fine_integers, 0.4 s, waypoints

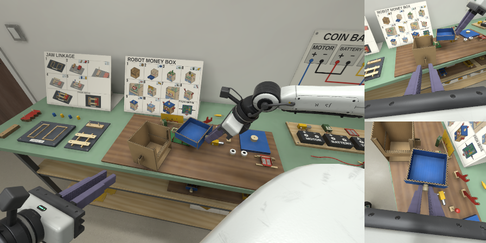R 403 -403 117, 48 14 -86, 29 -96 1, 17. L 447 -41 160, 43 -78 -46, -88 -48 0, 20. Base. Head -39 40. Camera 136 -53 556, 60 -48 -64, -63 -78 0
40332,-40330,11666,-29329,-4439,-7915,1664,44666,-4122,15959,19893,-11789,12050,1996,0,0,0,-6756,6996

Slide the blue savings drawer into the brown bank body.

37453,-31845,4263,-28416,-6996,-7575,8,44713,-4096,15985,19888,-11782,12058,1996,4,-3,1,-6754,6996
